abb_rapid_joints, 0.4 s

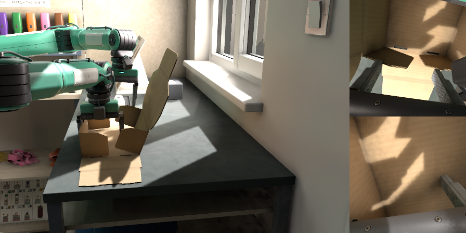R joints 94 32 -97 99 91 -83 -23, 589 -114 13, 2 0 -100, 100 0 2, 109. L joints 97 14 -91 73 100 -95 -30, 648 17 98, -8 0 -100, -100 0 8, 86. Torso joints 480. Base. Camera 635 -1148 394, 17 94 -29, 99 -17 1
T_ROB_R: MoveAbsJ [93.5,31.8,-97.4,98.8,91.0,-83.4,-23.3], vmax, fine, tool0;
T_ROB_R: g_MoveTo 109.5;
T_ROB_L: MoveAbsJ [96.8,13.9,-90.9,73.3,100.4,-94.9,-29.9], vmax, fine, tool0;
T_ROB_L: g_MoveTo 85.9;
Set_torso [480.4];
Set_base [0.0,0.0,0.0];

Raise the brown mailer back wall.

T_ROB_R: MoveAbsJ [92.1,31.3,-98.1,97.0,91.4,-82.9,-24.8], vmax, fine, tool0;
T_ROB_R: g_MoveTo 110.0;
T_ROB_L: MoveAbsJ [96.7,17.1,-92.7,83.1,97.7,-90.3,-23.8], vmax, fine, tool0;
T_ROB_L: g_MoveTo 85.6;
Set_torso [478.2];
Set_base [0.1,0.0,0.0];
